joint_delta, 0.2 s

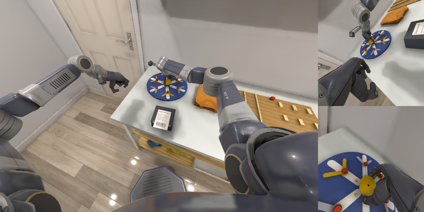R joints 13 83 -101 38 57 -66 77, 723 -211 45, 0 -1 -100, 77 -64 0, 59, tips 15 7 125, 24 81 126, 7 80 125, -10 42 59, -21 40 54. L joints 34 87 -88 68 105 -58 -32, 604 108 131, 0 0 -100, -50 86 0, 18, tips 17 -24 106, 17 -70 108, 6 -44 74, -10 -40 66, -21 -39 60. Torso joints 581. Base. Head -12 53. Camera 108 -15 583, 58 -13 -80, -21 -98 0

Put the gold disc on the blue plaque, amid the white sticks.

R501500500501499502501485t500506500i500498500m500496500r500500501l501500500 L500500500499500500499501t500500501m499500500r500500499l500500500 B500500500
